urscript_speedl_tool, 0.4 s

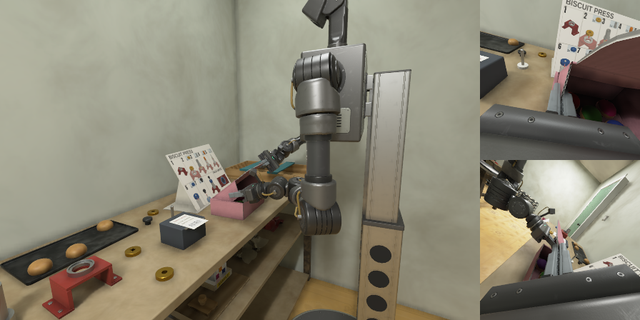R 96 245 1169, -46 0 -89, -56 -78 29, 2. L -42 337 1007, -86 26 44, 46 0 89, 2. Base. Camera 440, -1 18 98, 100 3 0

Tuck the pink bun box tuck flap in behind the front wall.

speedl(in_tool([0.000, 0.000, 0.000, 0.00, 0.00, 0.00]), a=5) # right
rq_move(255) # right
speedl(in_tool([0.015, -0.012, -0.070, -0.28, -0.05, 0.09]), a=5) # left
rq_move(192) # left
set_base([0.000, 0.000, 0.000])
